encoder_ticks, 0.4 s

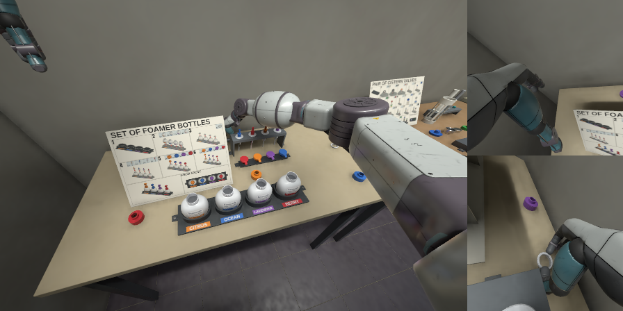R joints 108 32 -99 62 109 -41 -32, 930 -143 12, 0 0 -100, 62 79 0, 18, tips 24 31 133, 25 84 135, 8 55 81. L joints -4 131 52 107 91 -83 79, 700 300 501, -2 0 -100, -85 -52 1, 119, tips 21 14 152, 30 -130 154, 6 -130 154. Torso joints 440. Base. Head -14 44. Camera 215 -20 579, 70 -18 -69, -25 -97 0
3281,2410,923,2753,3287,1578,1686,18,24,31,133,25,84,135,8,55,81,2003,3541,2636,3266,3082,1101,2944,119,21,14,152,30,-130,154,6,-130,154,440,0,0,2048,1884,2544

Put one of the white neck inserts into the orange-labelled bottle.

3349,2431,921,2798,3286,1532,1732,14,24,34,132,26,79,134,8,55,81,2003,3540,2636,3267,3082,1101,2944,119,21,14,152,30,-130,154,6,-130,154,440,0,0,2048,1885,2544
